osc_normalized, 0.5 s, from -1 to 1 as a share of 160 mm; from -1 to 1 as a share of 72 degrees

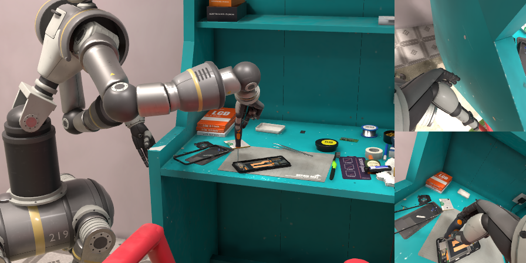R 524 -484 872, -15 21 -97, 79 61 1, 14, tips 13 24 105, 20 52 106, 6 50 105, -9 37 47, -18 35 43. L 356 -233 727, -15 -90 -41, -48 -30 83, 81, tips 13 10 103, 18 -89 104, 3 -89 105, -11 -90 102, -24 -88 86. Camera -230 -1834 1407, 39 86 -34, 90 -43 -3

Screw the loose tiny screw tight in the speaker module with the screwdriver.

[-0.004, -0.003, -0.027, -0.004, 0.005, -0.090, 1.00, 0.000, 0.000, 0.000, 0.000, 0.000, 0.000, 0.000, 0.000, 0.000, 0.000, 0.000, 0.000, 0.000, 0.000, 0.000, 0.000, 0.000, 0.000, 0.000, 0.000, 0.000, -1.00, 0.000, 0.000, 0.000, 0.000, 0.000, 0.000, 0.000, 0.000, 0.000, 0.000, 0.000, 0.000, 0.000, 0.000, 0.000]
